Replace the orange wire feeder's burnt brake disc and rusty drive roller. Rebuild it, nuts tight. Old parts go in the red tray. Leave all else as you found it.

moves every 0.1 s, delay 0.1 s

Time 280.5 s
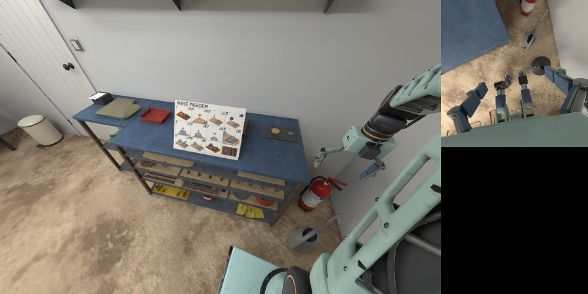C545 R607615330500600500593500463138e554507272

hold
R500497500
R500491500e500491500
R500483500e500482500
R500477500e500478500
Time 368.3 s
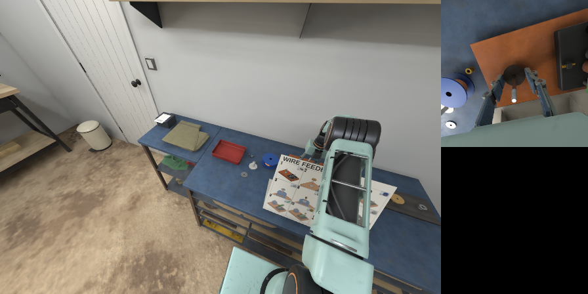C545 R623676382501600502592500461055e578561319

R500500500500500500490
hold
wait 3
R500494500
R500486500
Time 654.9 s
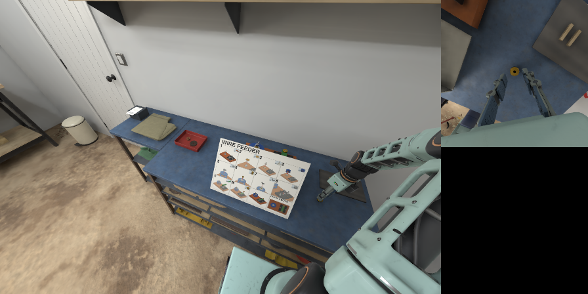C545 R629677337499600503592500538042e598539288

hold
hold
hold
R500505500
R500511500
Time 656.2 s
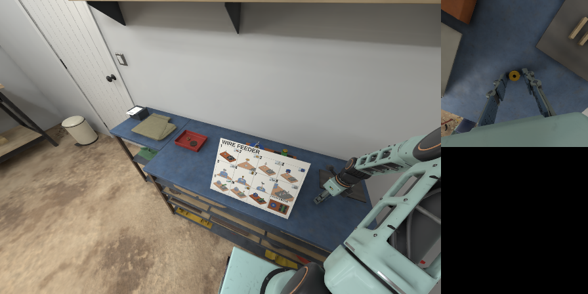C545 R629685337499600503592500538042e601545291

R500500500500500500460
R500500500500500500460
R500500500500500500460
hold
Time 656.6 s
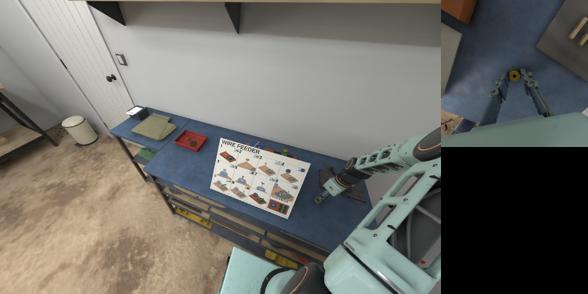C545 R629685337499600503592500538026e601545291

hold
hold
hold
hold
R500494500
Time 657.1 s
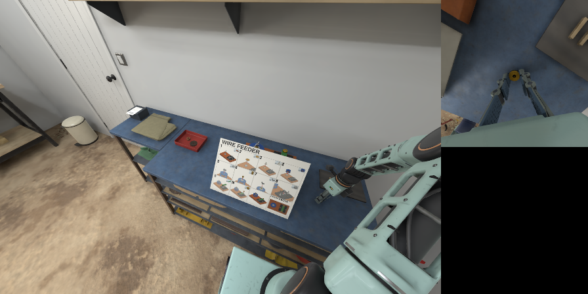C545 R629685337499600503592500538026e601545291

R500485500
R500474500
R500464500
R500459500500500501500
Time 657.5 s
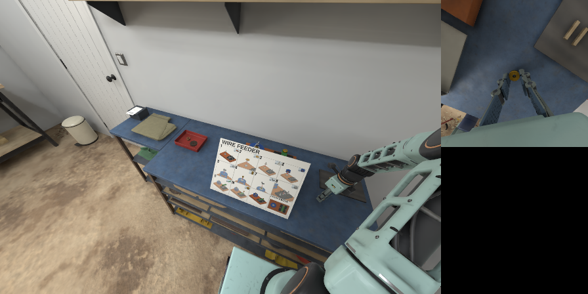C545 R629679337499600503592499538026e599541288

R500458500
R498458501500498501500
R495458504500494500500
R487465514499480500500
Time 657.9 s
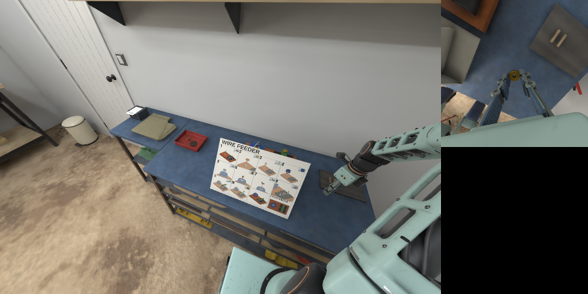C545 R629661337499600504592500539026e593530282

R477474524499466499500
R470485531499457499500
R468491533499454499500
R468494534499453499500
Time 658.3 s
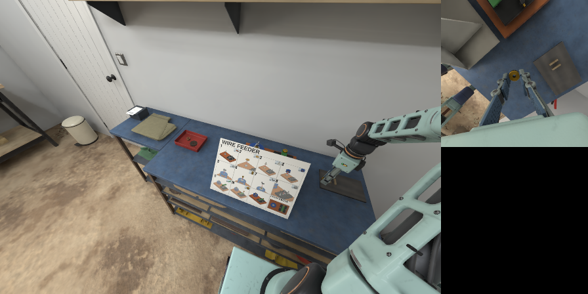C545 R620649346498600502565499576026e589526281

R467494535500451500500
R467493534500451500500
R467493534500451500500
R467493533500452501500
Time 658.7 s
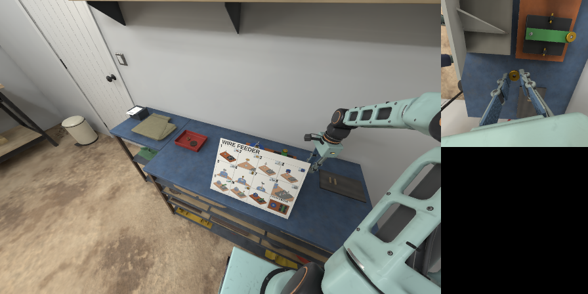C545 R604645363498600499487500599026e589532290

R468495533500453501500
R470501531500455501500
R473510528500460501500
R483522518500475501500
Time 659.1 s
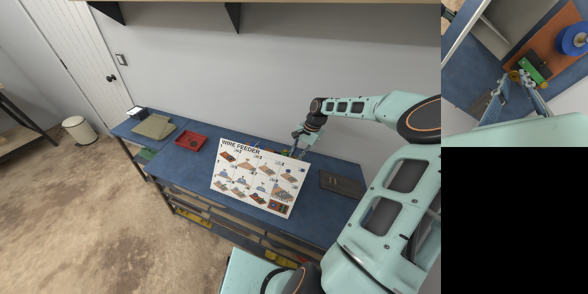C545 R590645377498600497426500567026e589541300

R493530507500490500500
R498528501
R500522500501500500500
R501514500
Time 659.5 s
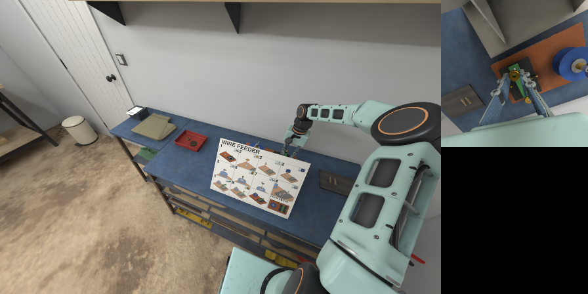C545 R587656380498600496416501554026e590547304

R500508500
R500503500
hold
hold
